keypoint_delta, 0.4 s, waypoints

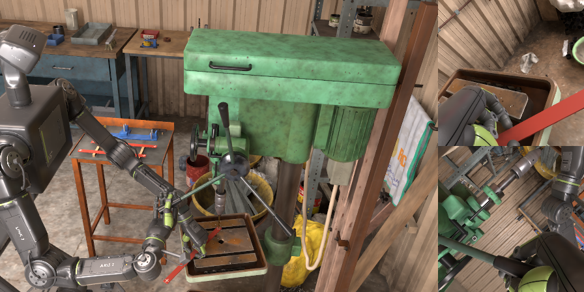R -116 807 969, 1 -78 63, 25 61 75, 0, tips 17 55 119, 25 58 125, 5 39 120, -12 44 119, -27 50 109. L -45 1168 1061, -6 99 -8, -86 -1 52, 8, tips 17 -31 107, 18 -62 108, 7 -45 63, -10 -43 56, -22 -42 51. Base. Camera 1864, 2 54 84, 100 -4 0

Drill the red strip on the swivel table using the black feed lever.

R505508494500501501501501501t503522486i495479491m500500500l499500500 L501502499507500497494499505t500496498i501506497m500501500r500500500l501501501 B500500500
